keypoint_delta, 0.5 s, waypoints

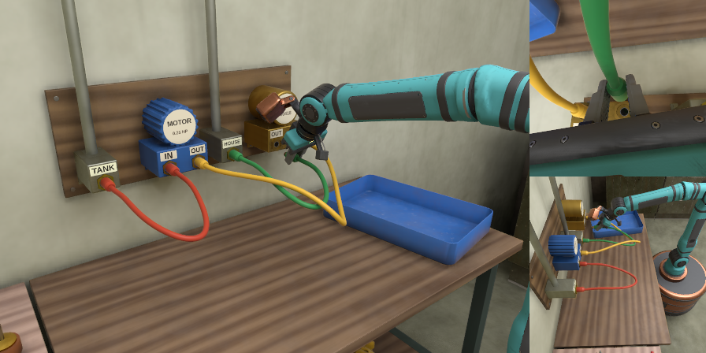R 78 400 1155, -25 78 57, -81 15 -57, 23. Camera 1392, 0 37 93, 100 1 0

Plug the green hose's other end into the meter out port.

R498495506477500489515493515
